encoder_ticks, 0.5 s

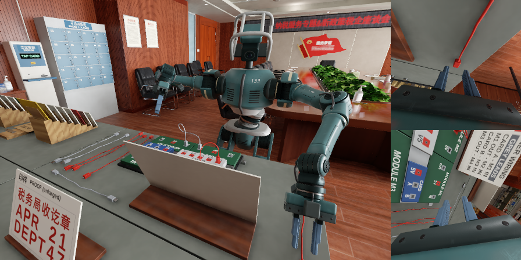R joints 116 79 -97 124 -100 70 -80, 468 -306 267, 63 11 -77, 58 59 56, 30. L joints 93 33 -122 54 -90 37 -145, 712 331 53, 57 5 -82, -8 100 0, 33. Torso joints 352. Base. Camera 1129 236 512, -82 -43 -38, -46 89 -1
3368,2941,939,3462,915,2848,1140,30,3109,2419,658,2664,1029,2464,394,33,352,0,0,2048

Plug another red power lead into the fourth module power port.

3367,2941,940,3462,915,2848,1139,30,3089,2421,658,2656,1010,2411,391,33,352,0,0,2048
